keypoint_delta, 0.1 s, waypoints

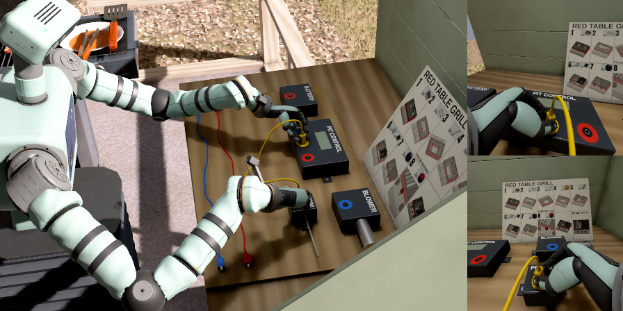R 76 981 1132, 13 69 71, 98 4 -22, 3, tips 14 29 104, 13 50 105, 5 38 53. L 105 981 1375, 42 70 -58, -79 -3 -61, 3, tips 14 -29 104, 13 -50 105, 5 -38 53. Base. Camera 1936, -5 60 80, 100 8 0

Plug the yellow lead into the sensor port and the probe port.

R501500502505500499496500501t500499500i500501500m500500500 L501499497505503505498502500t500501500i500499500m500501501 B500499500
